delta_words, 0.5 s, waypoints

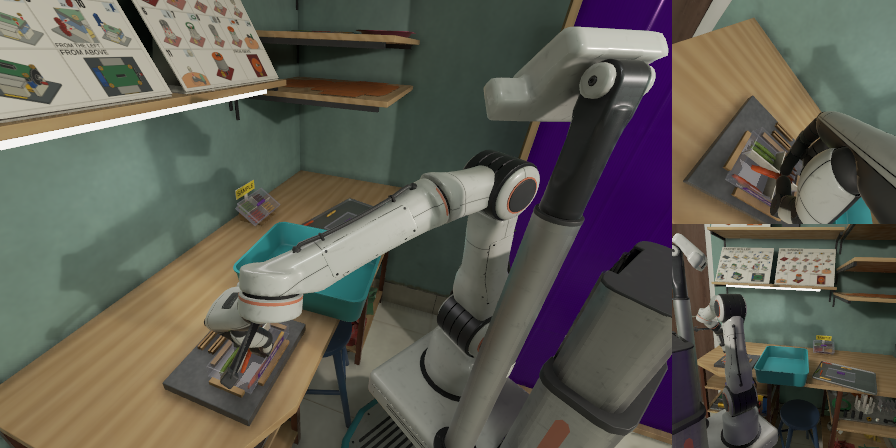R -150 555 451, 21 94 28, -89 6 46, 0, tips 24 54 155, 26 78 157, 9 64 89, -14 61 80, -31 59 73. Base. Camera 652, 2 49 87, 100 -4 0

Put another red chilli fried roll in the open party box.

R right 1 away 2 tipaway 0t501503498i500498499m500499505r500499504l501499503 B500500500
